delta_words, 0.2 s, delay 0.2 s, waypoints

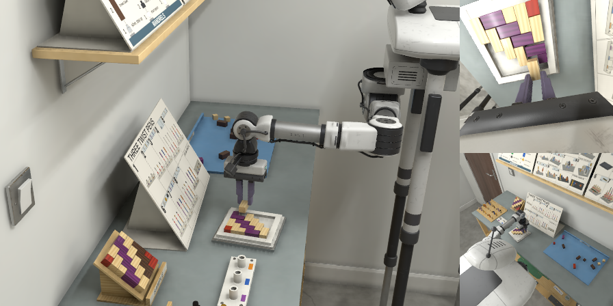R 50 856 1508, 1 100 0, -96 1 27, 18. Base. Camera 1780, 0 43 90, 100 -1 0

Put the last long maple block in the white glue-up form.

R right 1 down 9 cw 1 close 18 B500500500
